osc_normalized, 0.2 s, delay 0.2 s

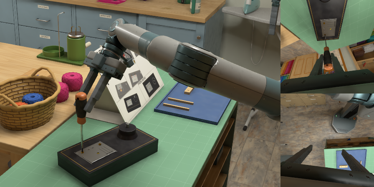R 364 -337 295, 0 0 -100, 0 100 0, 128. L 632 597 215, 6 66 -75, -99 10 0, 33. Base. Camera -193 1541 843, 50 -76 -42, -83 -56 3

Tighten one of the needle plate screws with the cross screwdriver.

[0.000, -0.003, 0.000, 0.000, 0.000, 0.000, -1.00, -0.007, -0.003, -0.002, 0.004, 0.005, -0.200, 0.99, 0.000, 0.000, 0.000]
